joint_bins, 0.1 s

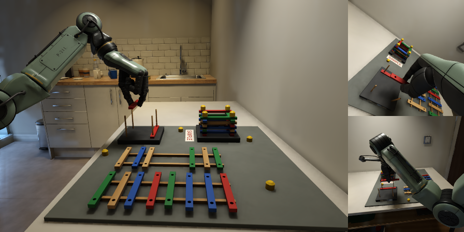R joints -50 18 113 -33 -107 42, 493 338 145, 1 -1 -100, 99 -16 1, 0, tips 19 43 148, 22 70 150, 8 54 76, -13 52 68. Torso joints 690. Base. Camera 605 -366 284, 2 96 -26, 100 -3 -2

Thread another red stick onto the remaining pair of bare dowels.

123 129 126 126 127 132 0 128 128 128 128 128 128 128 128 128 128 128 128 128 128 128 128
